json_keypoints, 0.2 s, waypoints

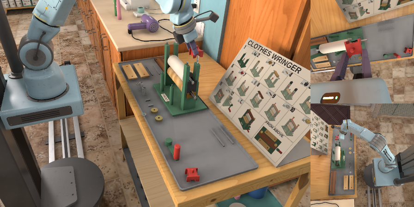R 571 -260 290, 42 0 -91, -1 -100 0, 33. Base. Camera 176 -967 644, 28 76 -58, 94 -34 1
{"arm": {"points": [520.5, -259.9, 398.3, 571.7, -233.6, 289.8, 571.2, -286.4, 289.6]}, "base": [0.0, 0.0, 0.000]}

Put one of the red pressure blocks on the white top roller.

{"arm": {"points": [522.3, -240.4, 390.9, 573.4, -218.8, 282.3, 573.0, -261.9, 282.1]}, "base": [0.0, 0.2, 0.000]}
